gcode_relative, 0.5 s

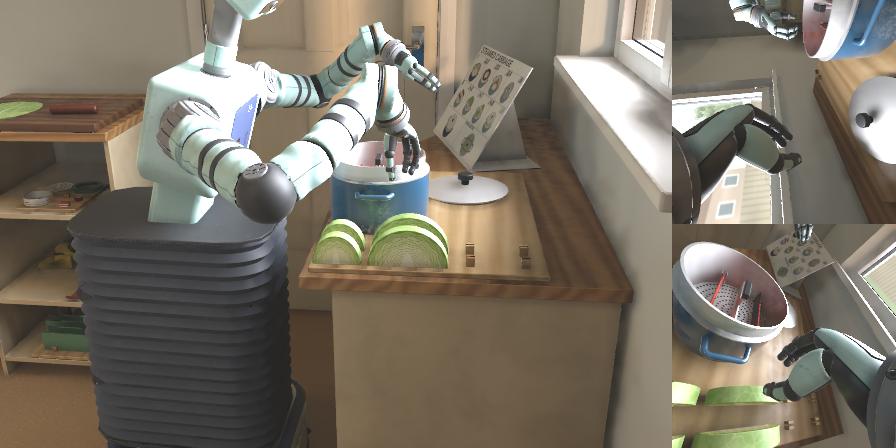R 491 -158 169, -4 1 -100, 52 86 -1, 37, tips 12 15 105, 18 64 106, 3 64 106. L 540 259 244, 77 0 -64, -22 94 -25, 20, tips 13 -23 104, 17 -56 106, 3 -56 106. Base. Camera 578 -1464 589, -15 92 -37, 99 15 -3

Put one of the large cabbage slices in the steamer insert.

T1 G91 G1 X30.4 Y-44.7 Z-23.7 A3.8 B6.1 C17.4 S37.3
